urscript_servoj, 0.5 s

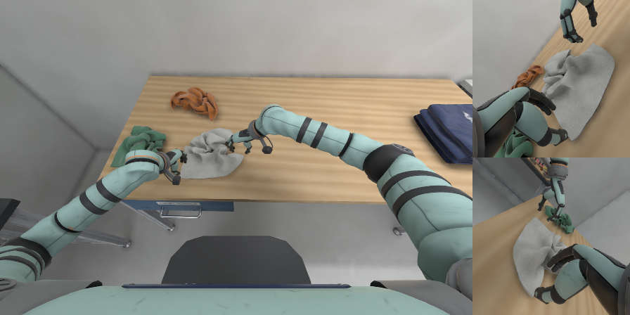R joints 58 34 -61 86 92 -60 -6, 485 -13 872, 1 0 -100, 24 97 0, 40, tips 12 13 104, 18 66 105, 3 66 105. L joints 16 46 -32 122 45 -82 62, 422 203 858, 4 0 -100, -97 22 -4, 38, tips 13 -14 104, 18 -64 105, 4 -65 106. Torso joints 294. Base. Head 0 53. Camera 105 1 1409, 54 0 -84, 0 -100 0
servoj([1.0084, 0.5866, -1.0685, 1.4938, 1.5998, -1.0524, -0.1125]) # right
rq_move(128) # right
set_thumb([0.012, 0.013, 0.104]) # right
set_index([0.018, 0.066, 0.105]) # right
set_middle([0.003, 0.066, 0.105]) # right
servoj([0.2778, 0.7978, -0.5580, 2.1282, 0.7793, -1.4310, 1.0871]) # left
rq_move(135) # left
set_thumb([0.013, -0.014, 0.104]) # left
set_index([0.018, -0.064, 0.105]) # left
set_middle([0.004, -0.065, 0.106]) # left
set_torso([0.294])
set_base([0.000, 0.000, 0.0000])
set_head([0.0004, 0.9197])

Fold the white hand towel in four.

servoj([1.0101, 0.5450, -1.0721, 1.4334, 1.6445, -1.0616, -0.1978]) # right
rq_move(129) # right
set_thumb([0.013, 0.013, 0.104]) # right
servoj([0.2837, 0.7713, -0.5780, 2.1005, 0.7632, -1.4303, 1.0870]) # left
rq_move(134) # left
set_middle([0.004, -0.065, 0.105]) # left
set_base([0.000, 0.000, 0.0001])
